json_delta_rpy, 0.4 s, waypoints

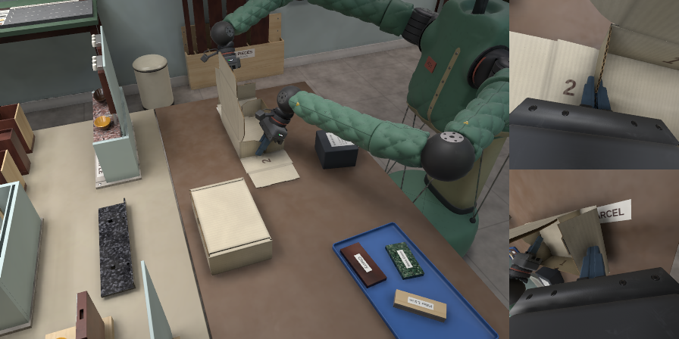R 889 -218 92, -1 48 -88, 2 -88 -48, 0. L 877 93 21, 53 2 -85, 4 -100 0, 2. Base. Camera 1163 1108 845, -19 -73 -65, -96 28 -2

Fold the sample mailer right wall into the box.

{"right": {"position": {"x": -2.3, "y": 14.2, "z": 8.0}, "rotation": {"roll": -7.5, "pitch": -13.6, "yaw": -2.8}, "grip": 0.42}, "left": {"position": {"x": -0.4, "y": 0.1, "z": 0.3}, "rotation": {"roll": 0.1, "pitch": 0.0, "yaw": -0.1}, "grip": 0.00}}
